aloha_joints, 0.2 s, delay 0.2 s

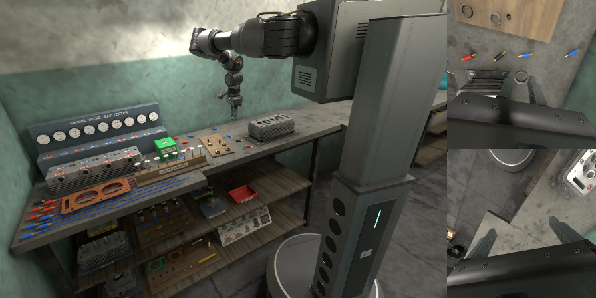R joints 123 35 -127 123 -62 14 -158, 450 -260 1103, 0 0 -100, 48 88 0, 110. L joints 91 31 -116 91 -63 -4 65, 560 270 931, 8 2 -100, 99 10 8, 29. Torso joints 839. Base. Camera -598 596 1341, 87 -19 -45, -24 -97 -6
[1.589, 0.541, -2.029, 1.585, -1.097, -0.068, 1.140, 0.26, 2.145, 0.607, -2.211, 2.152, -1.081, 0.239, -2.764, 1.00, 0.839, 0.000, 0.000, 0.000]

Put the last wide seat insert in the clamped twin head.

[1.555, 0.343, -1.967, 1.634, -1.158, -0.173, 1.447, 0.21, 2.142, 0.607, -2.212, 2.153, -1.079, 0.236, -2.763, 1.00, 0.840, 0.000, 0.000, 0.000]
